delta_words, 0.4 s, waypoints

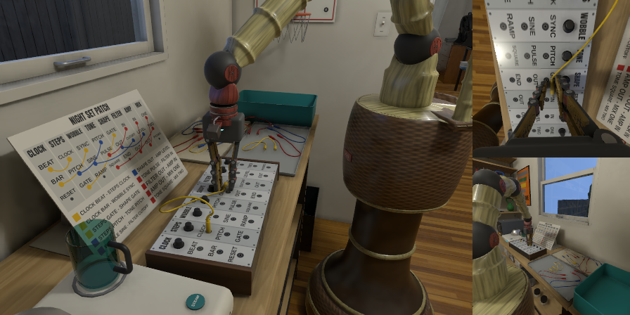R -30 396 705, 0 100 0, -98 0 19, 20. Base. Camera 1318, 0 42 91, 100 0 0

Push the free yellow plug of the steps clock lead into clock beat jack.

R down 5 near 3 tipaway 0 B500500500
